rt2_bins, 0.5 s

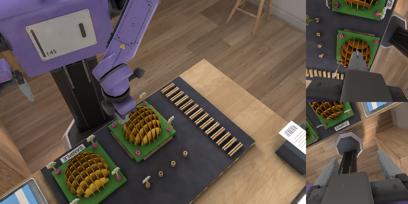R 340 -199 302, 0 0 -100, 0 -100 0, 94. L 449 65 185, 1 1 -100, -97 -23 -1, 1. Base. Camera 847 -24 847, -51 24 -82, 44 90 -1

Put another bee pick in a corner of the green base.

0 128 128 128 128 128 128 0 86 115 102 125 128 128 255 128 128 128
